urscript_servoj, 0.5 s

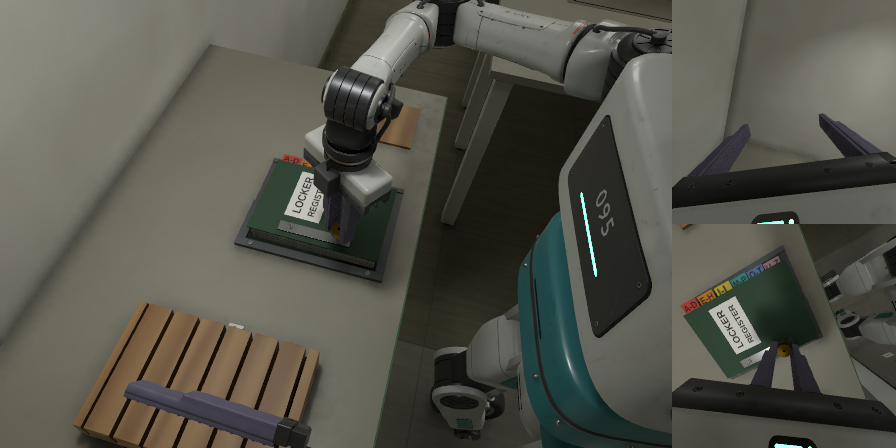R joints 74 39 -74 115 -99 100 -154, 397 -144 77, 0 0 -100, -74 67 0, 25. L joints 4 23 12 142 -152 58 33, 523 277 297, 99 -16 -4, -12 -89 44, 128. Torso joints 378. Base. Camera 379 325 735, 3 -59 -81, -99 -14 6
servoj([1.2872, 0.6839, -1.2979, 2.0111, -1.7315, 1.7450, -2.6916]) # right
rq_move(206) # right
servoj([0.0753, 0.4015, 0.2169, 2.4811, -2.6545, 1.0175, 0.5726]) # left
rq_move(0) # left
set_torso([0.378])
set_base([0.000, 0.000, 0.0000])

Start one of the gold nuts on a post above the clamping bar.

servoj([1.2804, 0.6867, -1.3009, 2.0123, -1.7388, 1.7379, -2.6909]) # right
rq_move(255) # right
set_base([0.000, 0.000, 0.0002])
